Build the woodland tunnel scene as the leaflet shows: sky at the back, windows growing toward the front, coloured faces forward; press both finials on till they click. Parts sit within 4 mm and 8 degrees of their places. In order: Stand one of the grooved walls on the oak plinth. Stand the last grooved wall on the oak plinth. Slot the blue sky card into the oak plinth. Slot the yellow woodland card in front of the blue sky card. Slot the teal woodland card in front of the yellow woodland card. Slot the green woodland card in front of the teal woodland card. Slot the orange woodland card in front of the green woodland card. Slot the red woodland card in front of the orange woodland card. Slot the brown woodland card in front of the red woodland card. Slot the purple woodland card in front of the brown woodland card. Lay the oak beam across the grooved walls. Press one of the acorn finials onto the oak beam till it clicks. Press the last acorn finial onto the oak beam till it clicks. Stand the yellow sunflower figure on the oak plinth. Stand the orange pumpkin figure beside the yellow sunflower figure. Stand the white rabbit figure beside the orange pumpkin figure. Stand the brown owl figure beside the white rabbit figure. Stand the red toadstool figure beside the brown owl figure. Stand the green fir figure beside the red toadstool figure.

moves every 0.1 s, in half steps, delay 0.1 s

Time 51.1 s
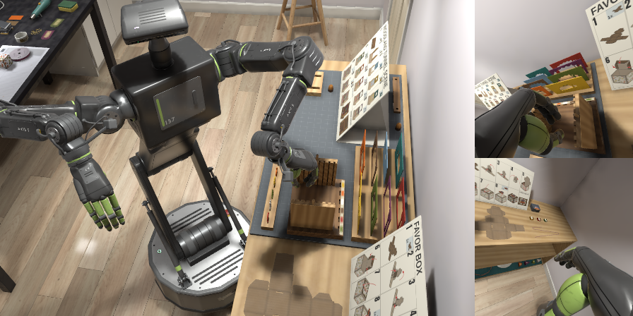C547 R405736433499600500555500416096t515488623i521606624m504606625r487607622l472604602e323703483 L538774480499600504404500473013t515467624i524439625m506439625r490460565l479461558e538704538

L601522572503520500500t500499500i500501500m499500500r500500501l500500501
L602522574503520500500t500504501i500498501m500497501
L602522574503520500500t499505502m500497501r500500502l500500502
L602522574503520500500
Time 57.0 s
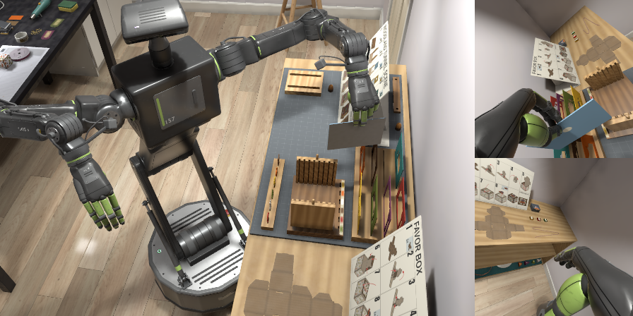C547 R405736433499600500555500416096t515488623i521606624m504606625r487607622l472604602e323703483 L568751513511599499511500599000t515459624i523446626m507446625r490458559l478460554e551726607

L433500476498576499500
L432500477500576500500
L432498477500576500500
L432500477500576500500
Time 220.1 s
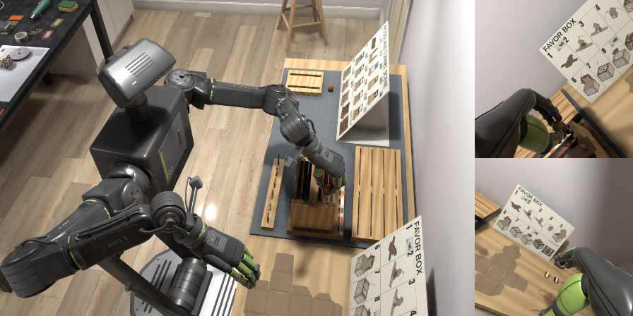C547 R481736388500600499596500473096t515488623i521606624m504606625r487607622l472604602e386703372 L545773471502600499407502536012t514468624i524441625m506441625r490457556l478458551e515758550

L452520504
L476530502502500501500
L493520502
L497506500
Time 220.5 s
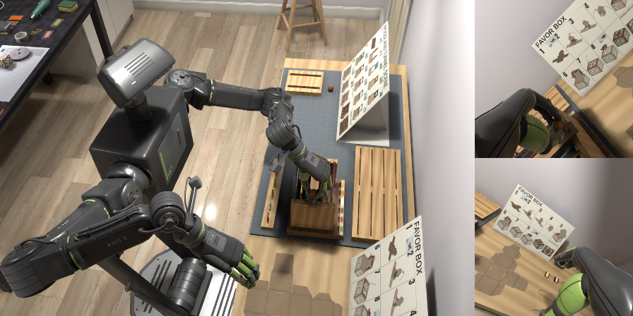C547 R481736388500600499596500473096t515488623i521606624m504606625r487607622l472604602e386703372 L538778471501600500407501536012t514468624i524441625m506441625r490457556l478458551e514762550

L499498502
hold
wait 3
L499496504
L498496506
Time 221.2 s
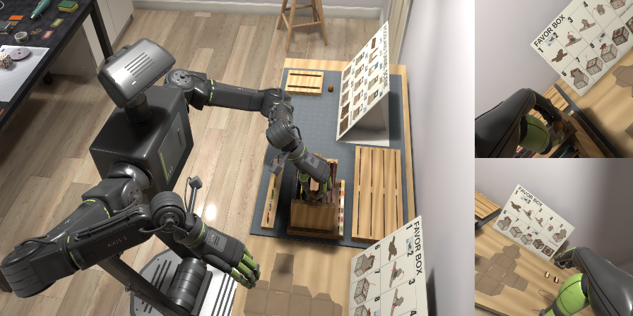C547 R481736388500600499596500473096t515488623i521606624m504606625r487607622l472604602e386703372 L538778471501600500407501536012t514468624i524441625m506441625r490457556l478458551e514762550

hold
hold
hold
L499506502498500503500
L500512500496500505500
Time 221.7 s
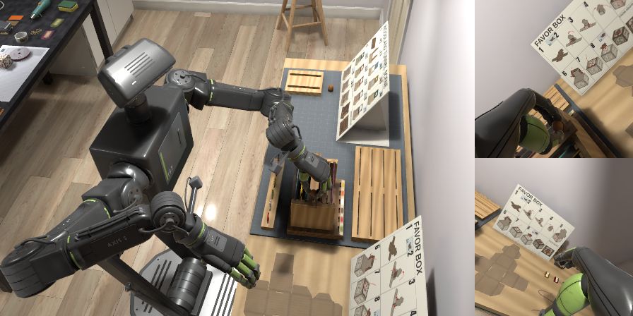C547 R481736388500600499596500473096t515488623i521606624m504606625r487607622l472604602e386703372 L538779471500600499407501536012t514468624i524441625m506441625r490457556l478458551e514763551

L502508501
L500502503
hold
hold
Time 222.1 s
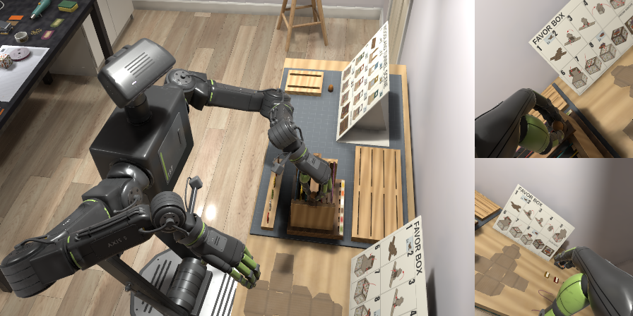C547 R481736388500600499596500473096t515488623i521606624m504606625r487607622l472604602e386703372 L538780471499600498407500536012t514468624i524441625m506441625r490457556l478458551e513763551

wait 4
L499502502
L499508502
L496512502
L498510503
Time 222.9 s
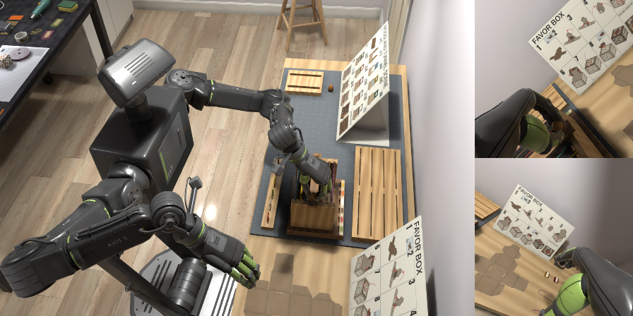C547 R481736388500600499596500473096t515488623i521606624m504606625r487607622l472604602e386703372 L538782471499600498407500536012t514468624i524441625m506441625r490457556l478458551e513764551

L498506503
hold
hold
hold
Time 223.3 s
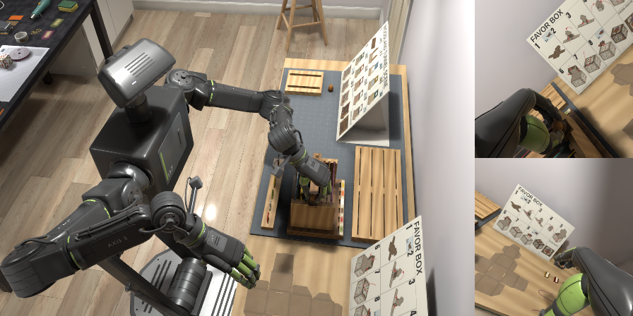C547 R481736388500600499596500473096t515488623i521606624m504606625r487607622l472604602e386703372 L538783471499600498407500536012t514468624i524441625m506441625r490457556l478458551e513765552

L498502503500500503500t503482494i498511496m500506498r500500501
L499506504499500504500t504473489i497516493m500510495
L498512506499500504500m500511495
L495516506502500504500t504473489i497517493m500512495r500500499
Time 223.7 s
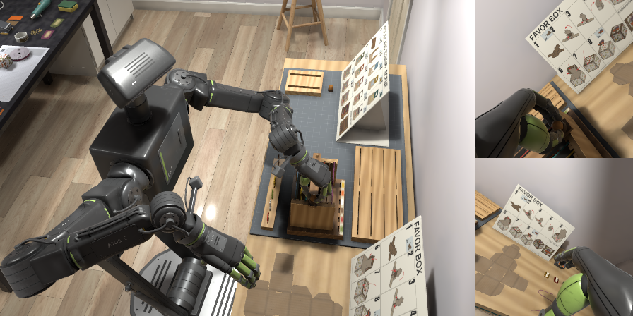C547 R481736388500600499596500473096t515488623i521606624m504606625r487607622l472604602e386703372 L538784471497600498407498536011t514467624i524442625m506441625r490457557l478458551e513766552

L492520507
L492526507504500505500m499512495
L492526507
Li496514495m498514494
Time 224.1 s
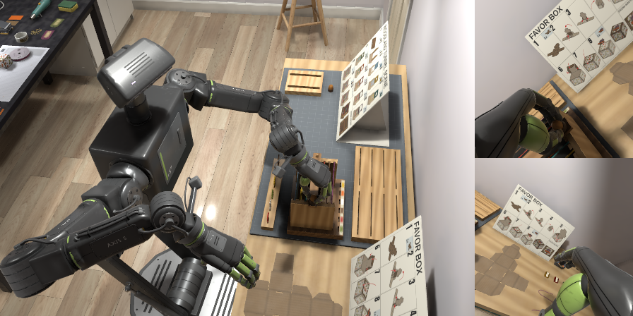C547 R480736388500600499596500473096t515488623i521606624m504606625r487607622l472604602e386703372 L538784471497600498407497536010t514466623i525442625m507440625r490457556l478458551e512766552

L495516506503500502500
L496508505502500501500
L499500502
L499492502500500500500
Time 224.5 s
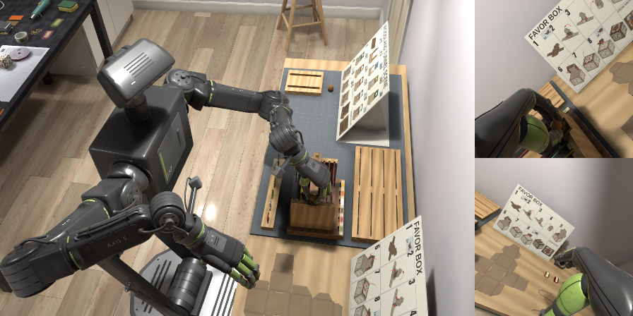C547 R481736388500600499596500473096t515488623i521606624m504606625r487607622l472604602e386703372 L538784471497600499407497536010t513466624i524441626m505441626r490457556l478458551e513766552

L499492502
hold
hold
L498494503
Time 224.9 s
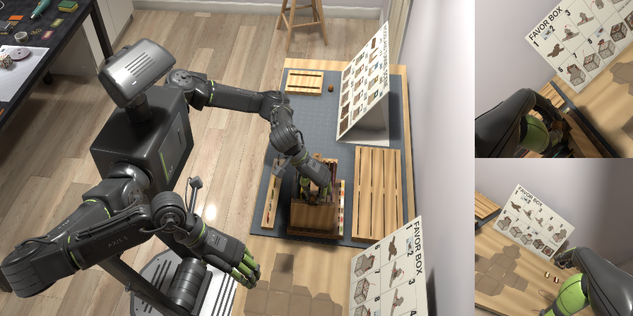C547 R481736388500600499596500473096t515488623i521606624m504606625r487607622l472604602e386703372 L538783471497600499407498536010t513466624i524441626m505441626r490457556l478458551e513766552

Lt504477491i498514495m501513494
L499496502500500503500t504480493i498512496m501511495
L499496502502500504500t503483494i498510496m500509495
Lt502485495i497509497m500509496
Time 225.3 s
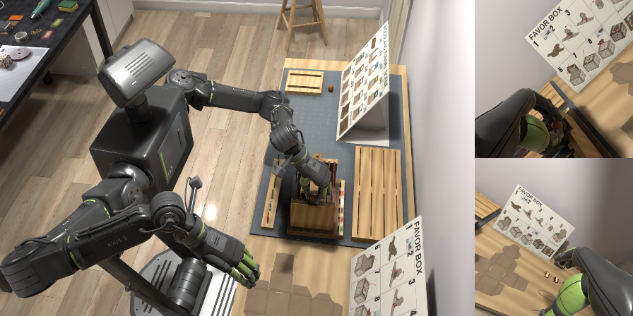C547 R481736388500600499596500473096t515488623i521606624m504606625r487607622l472604602e386703372 L538783471496600499407496536011t514467624i525441626m506441626r490457556l478458551e513765551

Lt502486496m500508496
Lt502487496i498508497m500507497
Lt501487496
Lt502484495
